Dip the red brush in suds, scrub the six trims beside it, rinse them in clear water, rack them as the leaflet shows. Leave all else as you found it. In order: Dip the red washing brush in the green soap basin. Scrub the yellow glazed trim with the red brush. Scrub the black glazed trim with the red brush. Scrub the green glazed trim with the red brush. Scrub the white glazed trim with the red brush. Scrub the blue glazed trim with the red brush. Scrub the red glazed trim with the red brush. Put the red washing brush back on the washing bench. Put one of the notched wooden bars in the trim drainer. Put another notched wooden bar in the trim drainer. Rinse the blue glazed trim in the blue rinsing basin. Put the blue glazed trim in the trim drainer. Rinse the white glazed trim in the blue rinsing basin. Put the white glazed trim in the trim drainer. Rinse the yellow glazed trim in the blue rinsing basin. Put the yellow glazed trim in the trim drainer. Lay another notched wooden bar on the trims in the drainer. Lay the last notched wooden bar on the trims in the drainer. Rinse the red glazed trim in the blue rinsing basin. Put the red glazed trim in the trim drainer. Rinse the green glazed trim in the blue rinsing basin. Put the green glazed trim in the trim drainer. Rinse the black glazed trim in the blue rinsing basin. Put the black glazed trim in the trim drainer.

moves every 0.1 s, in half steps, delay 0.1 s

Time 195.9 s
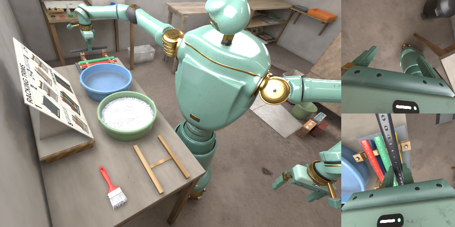C544 R396657532500600500447500585023e467592523 L630650317500600500405500530110e680565361

hold
R516518511
R531536520502500498500
R531548522
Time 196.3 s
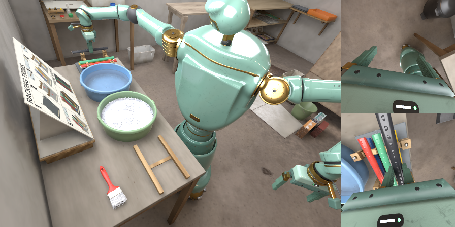C544 R400663535501600501447499585023e469592525 L630650317500600500405500530110e680565361

R522554514
R511546506
R502534502e498516498
R500516500e498516500
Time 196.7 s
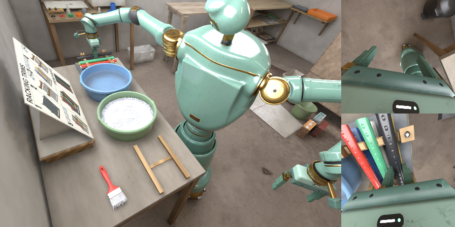C544 R402672536501600501447499585023e470594526 L630650317500600500405500530110e680565361

R500504500e502506500
hold
hold
R500500500500500500514
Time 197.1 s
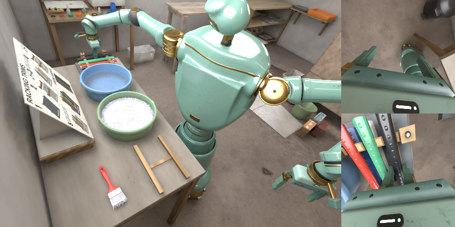C544 R402672536501600501447499585023e470595526 L630650317500600500405500530110e680565361

R500500500500500500509
hold
hold
hold
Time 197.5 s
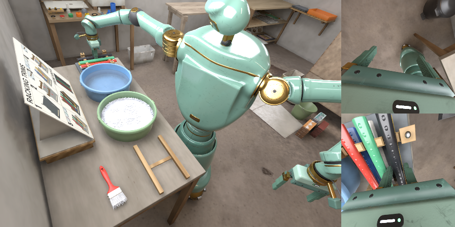C544 R402672536501600501447499585032e470595526 L630650317500600500405500530110e680565361

R502498500
hold
hold
hold
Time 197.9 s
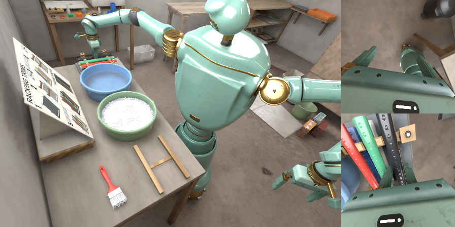C544 R403672536501600501447499585032e470595526 L630650317500600500405500530110e680565361

R500476500
R500450500500500500507
R504430503
R511420508500500500540
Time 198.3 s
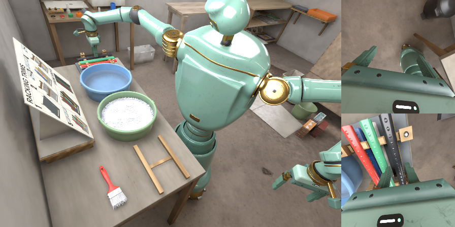C544 R403661537500600501447499585054e472592528 L630650317500600500405500530110e680565361

R531420520500500500540
R548430530500500500540
R548446530498500500531e546476526
R537462523498500498500
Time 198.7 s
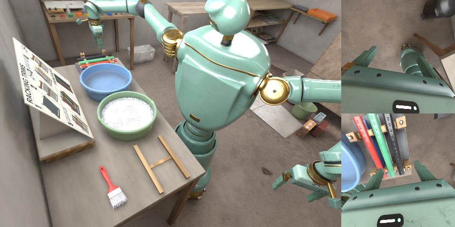C544 R412647542500600501447499585110e482584533 L630650317500600500405500530110e680565361

R518482511
hold
hold
hold
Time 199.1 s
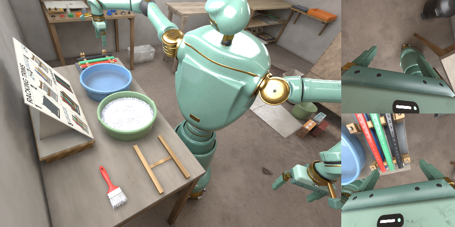C544 R413646543501600501447500585110e484583534 L630650317500600500405500530110e680565361

hold
hold
hold
hold
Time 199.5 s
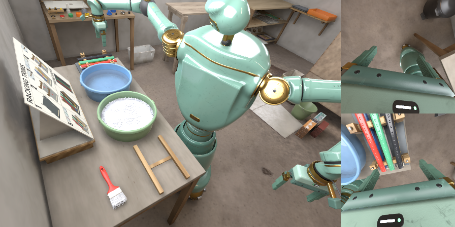C544 R413646543501600501447500585110e483583534 L630650317500600500405500530110e680565361

hold
hold
hold
hold
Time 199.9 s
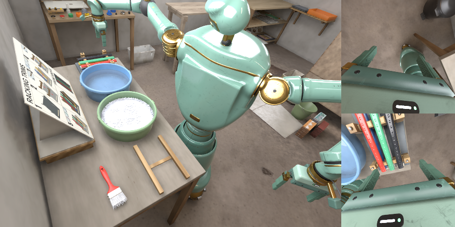C544 R413646543501600501447500585110e483583534 L630650317500600500405500530110e680565361

hold
hold
hold
hold
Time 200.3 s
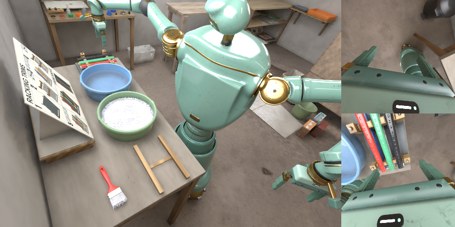C544 R413646543501600501447500585110e483583534 L630650317500600500405500530110e680565361

hold
hold
hold
hold
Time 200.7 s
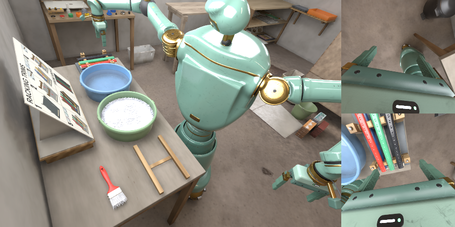C544 R413646543501600501447500585110e483583534 L630650317500600500405500530110e680565361

done
